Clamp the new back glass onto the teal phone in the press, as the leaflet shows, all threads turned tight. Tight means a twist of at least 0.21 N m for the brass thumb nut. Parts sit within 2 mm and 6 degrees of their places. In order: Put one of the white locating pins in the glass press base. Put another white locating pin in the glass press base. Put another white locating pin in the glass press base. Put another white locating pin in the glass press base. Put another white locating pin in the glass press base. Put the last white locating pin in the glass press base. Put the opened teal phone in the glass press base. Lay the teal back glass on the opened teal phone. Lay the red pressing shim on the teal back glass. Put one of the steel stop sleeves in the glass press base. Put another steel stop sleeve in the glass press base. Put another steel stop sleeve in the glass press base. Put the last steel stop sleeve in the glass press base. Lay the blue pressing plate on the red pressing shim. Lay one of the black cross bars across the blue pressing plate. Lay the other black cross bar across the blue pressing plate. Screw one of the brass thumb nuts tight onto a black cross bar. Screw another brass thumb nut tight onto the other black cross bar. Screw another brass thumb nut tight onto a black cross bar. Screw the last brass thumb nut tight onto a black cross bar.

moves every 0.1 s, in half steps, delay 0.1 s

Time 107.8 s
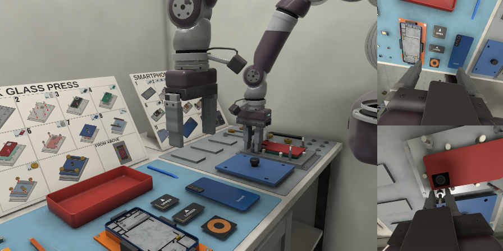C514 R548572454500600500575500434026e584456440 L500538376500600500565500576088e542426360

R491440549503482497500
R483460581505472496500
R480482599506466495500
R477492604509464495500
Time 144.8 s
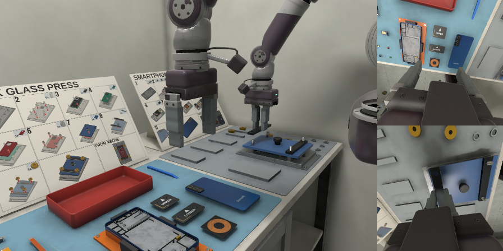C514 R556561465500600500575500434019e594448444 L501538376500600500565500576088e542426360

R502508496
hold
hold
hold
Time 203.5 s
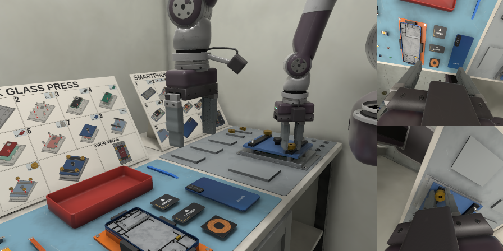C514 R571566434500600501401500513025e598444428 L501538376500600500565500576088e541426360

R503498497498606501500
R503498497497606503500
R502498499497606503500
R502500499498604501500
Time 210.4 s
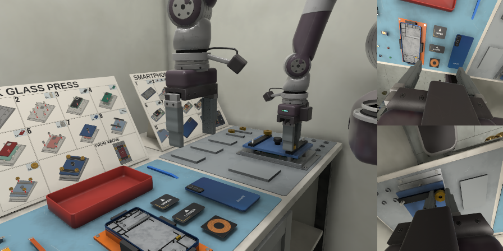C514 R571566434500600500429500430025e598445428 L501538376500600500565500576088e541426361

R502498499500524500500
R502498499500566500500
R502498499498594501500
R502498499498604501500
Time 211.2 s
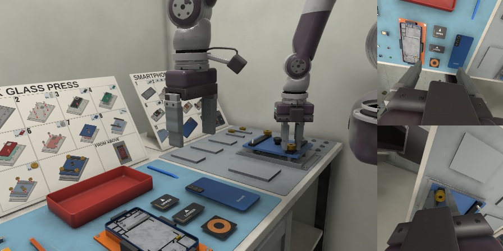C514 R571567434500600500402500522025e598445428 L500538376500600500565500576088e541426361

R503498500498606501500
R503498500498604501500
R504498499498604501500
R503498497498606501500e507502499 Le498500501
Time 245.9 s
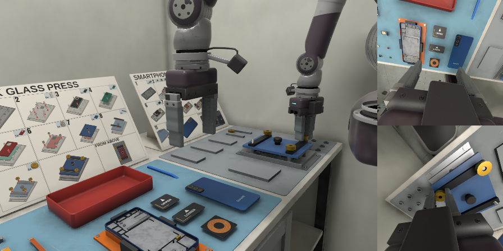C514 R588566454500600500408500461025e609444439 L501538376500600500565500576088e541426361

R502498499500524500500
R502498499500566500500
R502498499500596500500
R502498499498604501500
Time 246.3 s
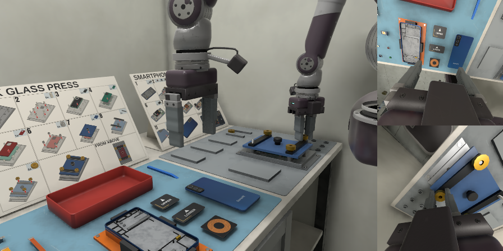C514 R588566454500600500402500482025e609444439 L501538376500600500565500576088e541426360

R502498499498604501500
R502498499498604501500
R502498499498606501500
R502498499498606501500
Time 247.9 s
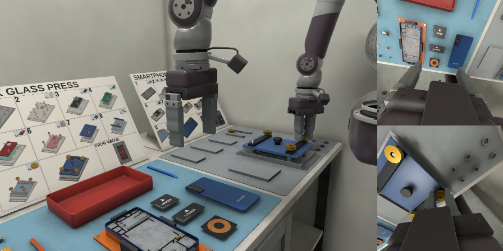C514 R588566454500600500598500519025e608443440 L501538376500600500565500576088e541426361

R500498497498604501500
R500498497500604503500
R500500497500606503500
R500500497500606503500e506502498 Le498500501
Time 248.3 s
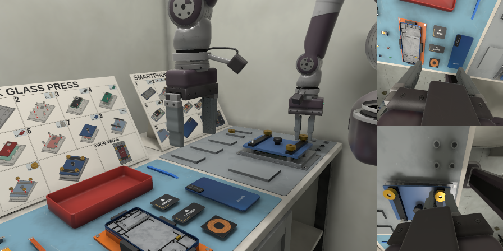C514 R588566454501600500583500444025e608443440 L501538376500600500565500576088e541426361

R500498497500606503500
R500498497500606503500
R500498497500604503500
R500498497500604503500
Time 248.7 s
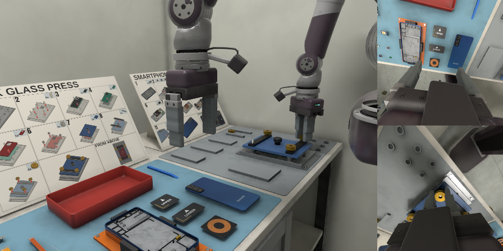C514 R588566454501600500518500402025e608443440 L501538376500600500565500576088e541426361

R500498497500582503500
R500498497498540501500
hold
hold
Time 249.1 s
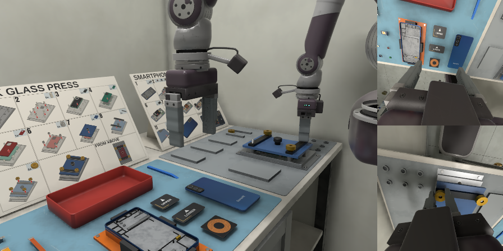C514 R588566454500600500463500407025e608443440 L501538376500600500565500576088e541426361

R500498497498500501511
hold
hold
hold
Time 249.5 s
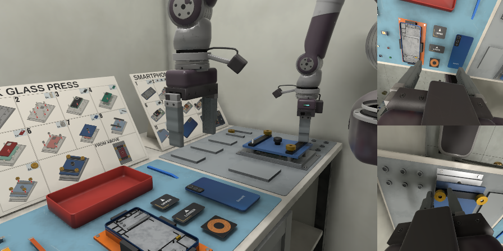C514 R588566454500600500462500407036e608443440 L501538376500600500565500576088e541426361

R503500500500492500500
R503500500501456502500
R503498500503418500500
R502498499502400499500
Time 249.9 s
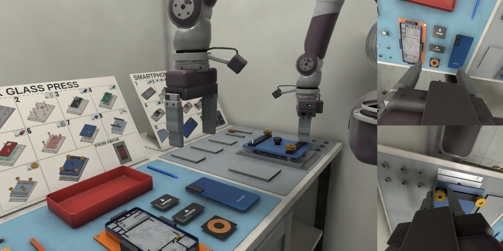C514 R588567454500600500475500403036e608443440 L501538376500600500565500576088e541426361

R502498499500394500500
R502500499500394500500
R503498500502394499500
R502498499502396499500
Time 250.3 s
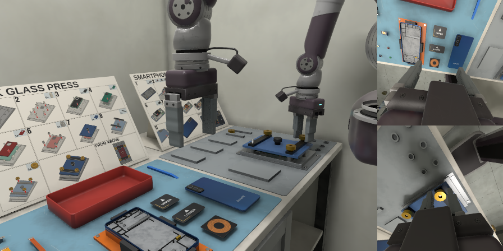C514 R588567454500600500549500413036e608443440 L501538376500600500565500576088e541426361

R502498499500396500500
R502500499500394500500
R503498500501394502500
R503498500501396502500e507502496 Le498500501
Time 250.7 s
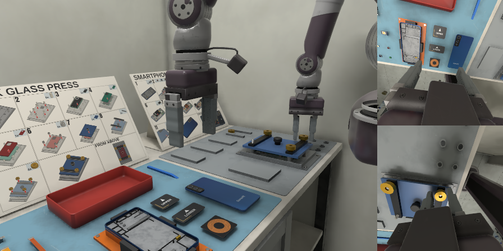C514 R588567454500600500596500474036e608443440 L501538376500600500565500576088e541426361

R502498499502396499500
R503500497502396499500
R502500499502394499500
R503498500502394499500
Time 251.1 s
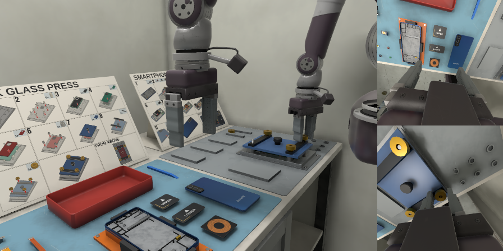C514 R588567454500600500587500549036e608444440 L501538376500600500565500576088e541426361

R503498500500394500500
R502498499500396500500
R502498499502396499500
R502498499503396500500
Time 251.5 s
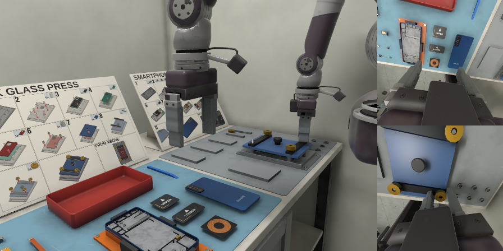C514 R588566454500600500526500596036e608443440 L501538376500600500565500576088e541426361

R503500500501394502500
R503500500502394499500
R503498500502396499500e505502496 Le498500501
R502498499502396499500
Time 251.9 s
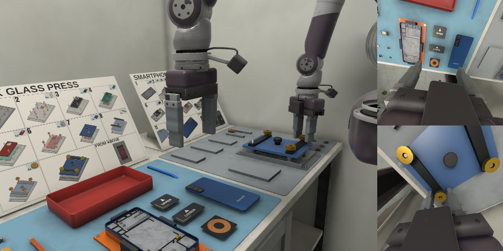C514 R588567454500600500450500587036e608444440 L501538376500600500565500576088e541426361

R503498497500396500500
R503498497500394500500
R503498500501394502500
R503498500503396500500
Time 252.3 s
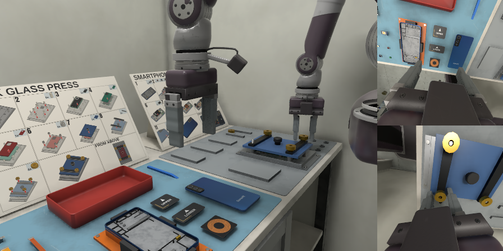C514 R588566454500600499404500526036e609444440 L501538376500600500565500576088e541425361

R502498499503402500500
R502500499500438500500
hold
hold
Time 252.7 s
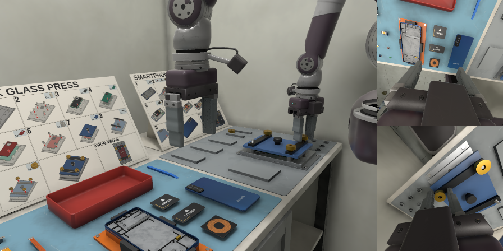C514 R588567454500600500408500462036e609444440 L501538376500600500565500576088e541425361

hold
R502498499500500500480
hold
hold
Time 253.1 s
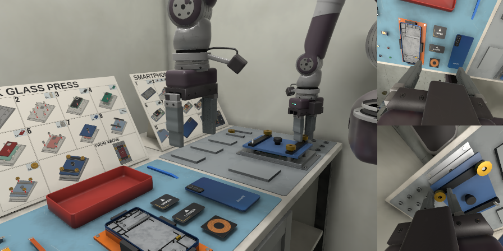C514 R588567454500600499408500461025e609444440 L501538376500600500565500576088e541425361

hold
R502498499501524502500
R502498499501566502500
R502498499500594500500
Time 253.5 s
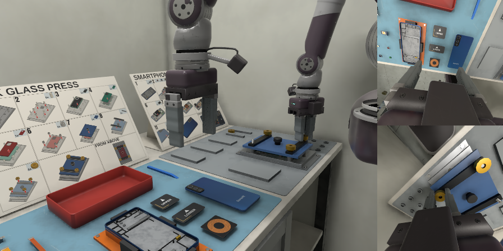C514 R588567454500600500404500474025e609444440 L501538376500600500565500576088e541425361

R502498499498604501500
R502498499498606501500
R502498499498606501500
R502498499498606501500e503500497
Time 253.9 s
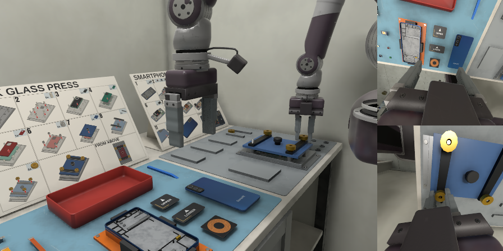C514 R588567454500600500412500548025e608444440 L501538376500600500565500576088e541425361

R502498499498604501500
R502498499498604501500
R502498499498606501500
R502498499498606501500
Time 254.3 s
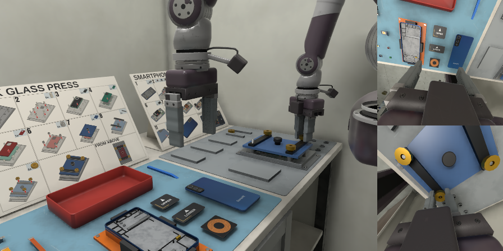C514 R588567454500600500472500596025e608444440 L501538376500600500565500576088e541426360

R502498499500606503500
R502498499500606503500
R502498499498604501500
R502498499498604501500
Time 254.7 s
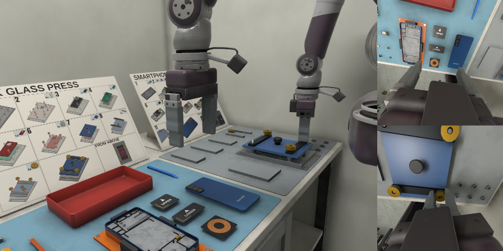C514 R588567454500600500548499587025e608444440 L501538376500600500565500576088e541426360

R500498497498606501500
R500498497497606503500
R500498497498606504500e506502498 Le498500501
R500498497500604503500
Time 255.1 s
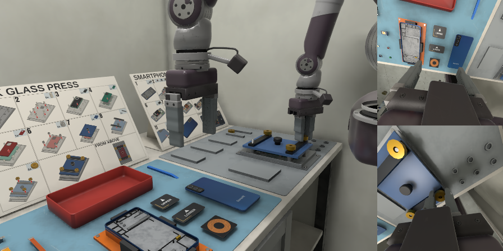C514 R588567454501600500596500528025e608443440 L501538376500600500565500576088e541426360

R500498497500604503500
R500498497500606503500
R500498497500606503500
R500498497500606503500
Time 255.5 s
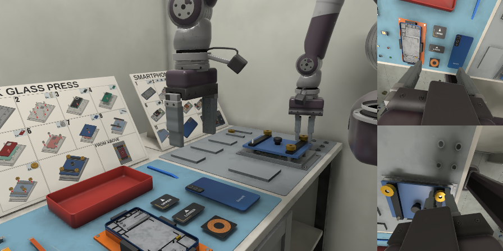C514 R588567454501600500587499451025e608444440 L501538376500600500565500576088e541426361

R500498497500604503500
R500498497500604503500
R500498497500606503500
R500498497500606503500
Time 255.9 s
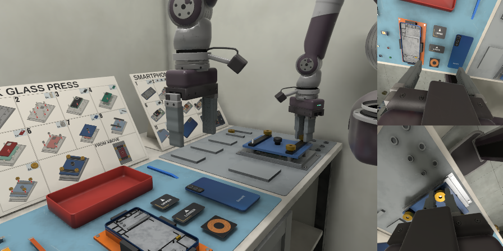C514 R588567454501600500528500404025e608444440 L501538376500600500565500576088e541426361

R500498497500604503500
R500498497500580503500
R500498497500540503500
hold
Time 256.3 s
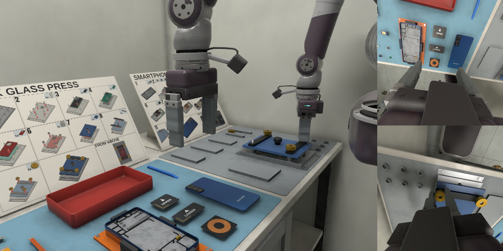C514 R588567454500600500464500407025e608443440 L501538376500600500565500576088e541426361

hold
R500498497500500500511
hold
hold
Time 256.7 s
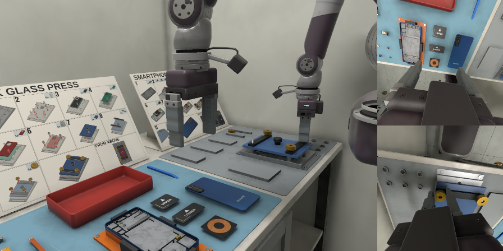C514 R588567454500600500462500408036e608443440 L501538376500600500565500576088e541426361

hold
R501500502498492501500
R501500502500456500500
R503498500501418502500
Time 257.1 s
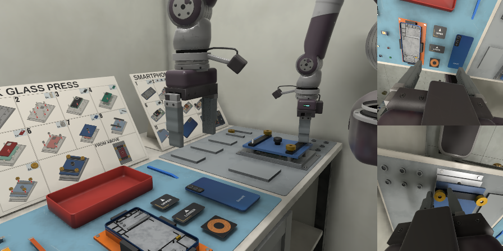C514 R588567454500600500468500405036e608444440 L501538376500600500565500576088e541426361

R503498497501398502500
R503498497502394499500
R502498499502394499500
R500498500500396500500
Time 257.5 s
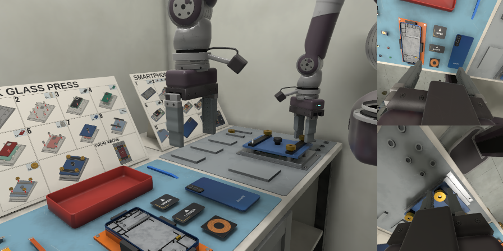C514 R588567454500600500541500409036e608443440 L501538376500600500565500576088e541426361

R503500500500396500500
R503500500500394500500
R502498499502396499500
R502498499503396500500e506502495 Le498500501
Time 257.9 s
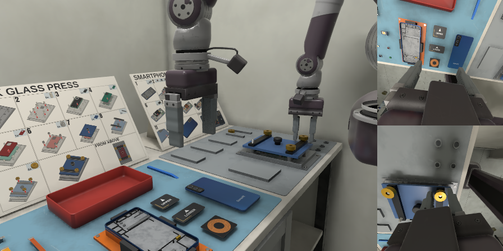C514 R588567454500600500593500464036e608444441 L501538376500600500565500576088e541426361

R502498499501394502500
R503498500500394500500
R503498500502396499500
R502500499502396499500
